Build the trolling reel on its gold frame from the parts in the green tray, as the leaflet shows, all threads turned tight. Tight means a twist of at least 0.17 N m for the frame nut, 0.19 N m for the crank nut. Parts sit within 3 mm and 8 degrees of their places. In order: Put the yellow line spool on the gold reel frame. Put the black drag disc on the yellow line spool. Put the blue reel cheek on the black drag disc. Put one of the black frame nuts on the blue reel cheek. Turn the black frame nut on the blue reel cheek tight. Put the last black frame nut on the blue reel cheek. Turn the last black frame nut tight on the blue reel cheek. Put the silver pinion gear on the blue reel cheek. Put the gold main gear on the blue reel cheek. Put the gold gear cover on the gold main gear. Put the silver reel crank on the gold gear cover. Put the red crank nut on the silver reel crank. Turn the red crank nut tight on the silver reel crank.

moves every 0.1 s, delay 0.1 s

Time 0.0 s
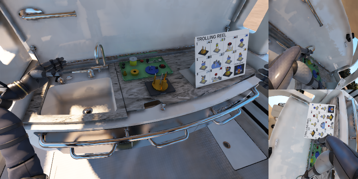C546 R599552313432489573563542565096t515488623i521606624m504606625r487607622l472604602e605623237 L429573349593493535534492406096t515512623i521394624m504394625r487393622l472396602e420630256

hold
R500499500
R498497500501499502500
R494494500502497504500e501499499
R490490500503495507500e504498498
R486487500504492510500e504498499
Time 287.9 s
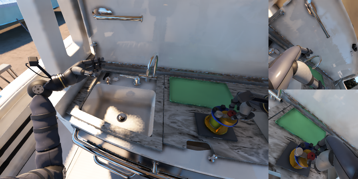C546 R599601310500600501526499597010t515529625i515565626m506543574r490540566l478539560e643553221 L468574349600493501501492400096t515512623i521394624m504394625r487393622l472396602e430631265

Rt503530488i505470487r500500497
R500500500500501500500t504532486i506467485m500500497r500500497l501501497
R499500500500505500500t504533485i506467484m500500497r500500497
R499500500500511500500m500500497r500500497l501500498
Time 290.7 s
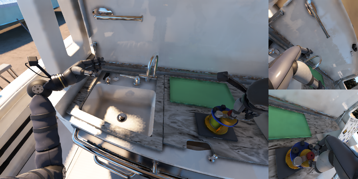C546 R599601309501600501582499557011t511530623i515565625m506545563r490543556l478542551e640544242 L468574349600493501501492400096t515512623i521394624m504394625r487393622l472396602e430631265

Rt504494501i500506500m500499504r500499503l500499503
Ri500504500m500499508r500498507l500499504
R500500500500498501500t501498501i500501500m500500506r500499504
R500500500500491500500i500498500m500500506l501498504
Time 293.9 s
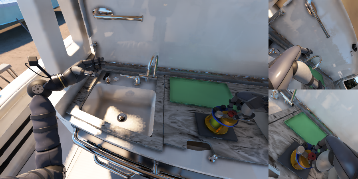C546 R599601310500600501511499599007t510531624i515563625m507543567r490541559l479540554e643555218 L468574348600493501501492400096t515512623i521394624m504394625r487393622l472396602e431631265

R503499499500519500500
R502499499500516500500
R502499499499512500500t515534485m500501498r500501499l500501499e499493511
R503499499499509500500
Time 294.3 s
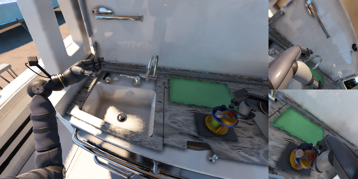C546 R599601310500600501536499593007t506531623i517562625m507543565r490541557l478541552e643553223 L468574348600493501501492400096t515512623i521394624m504394625r487393622l472396602e431631265

R501499499500507500500
R498500499500506500500t514533485i505470486m500501499r500501499
R495499501500506500500
R493499502499506500500
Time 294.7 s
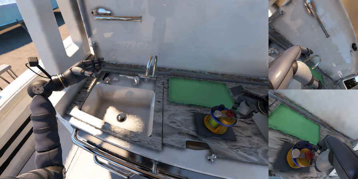C546 R600601310500600501547499588002t512535623i516560624m507545563r490542556l478542551e641552226 L468574349600493501501492400096t515512623i521394624m504394625r487393622l472396602e429631265

R492499503500505500500 L496501502
R492499503500505500500t505521490i504479489
R494500501499505500500t503514493
R495500499499506500500t505514494i504479489e498493511 L499500500
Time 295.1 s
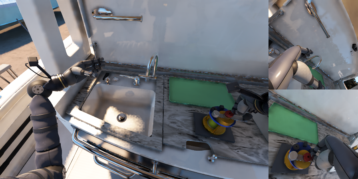C546 R600601310500600501556499583000t511551617i518551622m507545562r490543556l478542551e642550230 L468574349600493501501492400096t515512623i521394624m504394625r487393622l472396602e430631265

R494500499500506500500t507514494i504478489e499493509
R494500499500505500500t505488508i498512504m499498512r500498510l501497508
R494500499499503501500t506490507
Rt506492506
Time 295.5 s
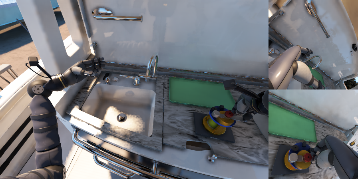C546 R600601310500600501563499578000t509550619i517555624m506543568r490541561l479539555e641548232 L468574349600493501501492400096t515512623i521394624m504394625r487393622l472396602e430631265

R497501500499500500500t507498501i501493498m500501502
Rt508511495i503477491m500500498r500500498l500501498
Rt509522487i506467484m500500497r500500497l501500497
R498499500500500500500t509523487i506471484m500500497l501501497
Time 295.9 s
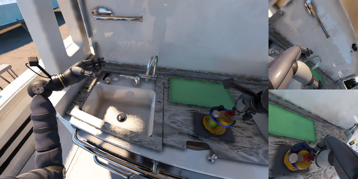C546 R600601310500600501564499577000t509550620i516555624m506543573r490541564l479539558e641548234 L468574349600493501501492400096t515512623i521394624m504394625r487393622l472396602e430631265

R499499500m500500497r500500497l501501497
Rm500500497r500500497
Rm500500497l500500498
Rt509520488i505475486m500500497r500500497l500500498
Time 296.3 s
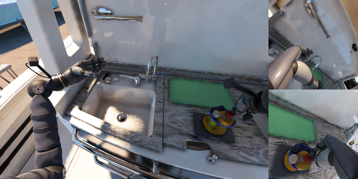C546 R600600310500600501564499577000t509551619i517552623m506544569r490541560l479540554e641548233 L468574349600493501501492400096t515512623i521394624m504394625r487393622l472396602e430631265

R498499499t509517490i505479488m500500497l500500498
R498495499t505489504i499509503m500499506r500500504l500499504
R499489499t505487504i500509503m500498505r500500507l500499507
R500482499t504484504i500511504
R501478499t503480502i500514502m500501502r500500502
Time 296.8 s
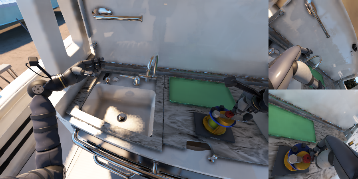C546 R600597310500600501564499577000t512542622i517558625m506543573r491540564l479539558e642547233 L468574349600493501501492400096t515512623i521394624m504394625r487393622l472396602e430631265

R501472498502500504500t501479501i499516501r500500501
R500466496505500507500t502484501i499513500
R497463491507500509500t501491500
R495463488507499510500
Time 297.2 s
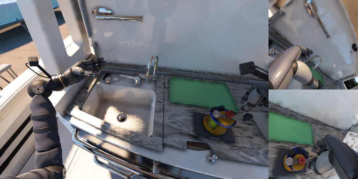C546 R600586309495600505564499577022t513522624i516574627m506544574r491540566l479539560e642547229 L468574349600493501501492400096t515512623i521394624m504394625r487393622l472396602e430631265

R495467488506500509500i500500499
R496473489505500507500t501500500
R496482492503500505500
R497489495i499499500
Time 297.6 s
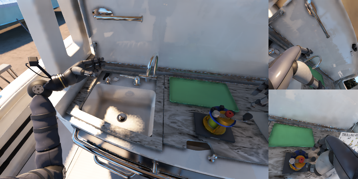C546 R597570304481597516564500577027t514518624i516576626m506544574r491540566l479539560e642550220 L468574349600493501500492400096t515512623i521394624m504394625r487393622l472396602e430631265

R499495497t500500501
Rt500501501i499499499
R500500500
hold
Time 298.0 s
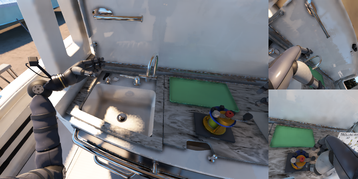C546 R597568303480597516564501577026t515519624i515575626m506544574r491540566l479539560e642550220 L468574349600493501501492400096t515512623i521394624m504394625r487393622l472396602e430631265

hold
hold
hold
hold
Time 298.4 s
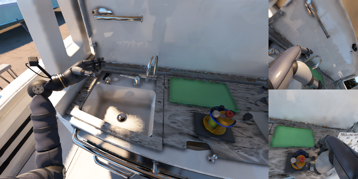C546 R597568303480597516564501577025t515520625i515575625m506544574r491540566l479539560e642550220 L468574349600493501501492400096t515512623i521394624m504394625r487393622l472396602e430631265

hold
hold
hold
hold
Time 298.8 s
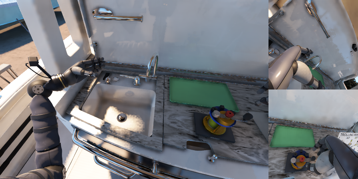C546 R597568303480597516564501577025t515520625i515575625m506544574r491540566l479539560e642550220 L468574349600493501501492400096t515512623i521394624m504394625r487393622l472396602e430631265

done
